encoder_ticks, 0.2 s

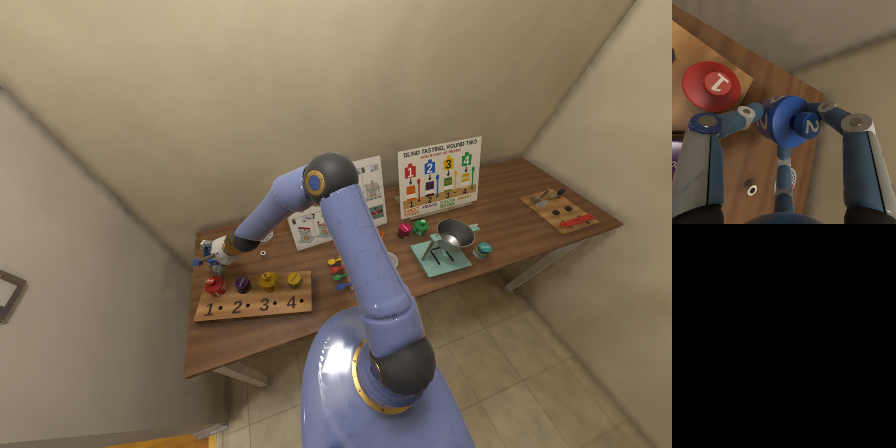R joints -9 47 37 107 28 -10 -1, 509 429 129, 37 60 -71, 92 -15 36, 53, tips 0 -35 146, 29 17 146, -30 17 146. Torso joints 565. Base. Head -14 50. Camera 15 132 785, 62 -16 -77, -24 -97 0
1942,2585,2474,3265,2365,1933,2036,53,0,-35,146,29,17,146,-30,17,146,565,0,0,2048,1888,2617

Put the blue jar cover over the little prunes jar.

2070,2560,2573,3368,2291,1956,2017,38,0,-32,145,26,14,145,-25,14,144,565,0,0,2048,1888,2617
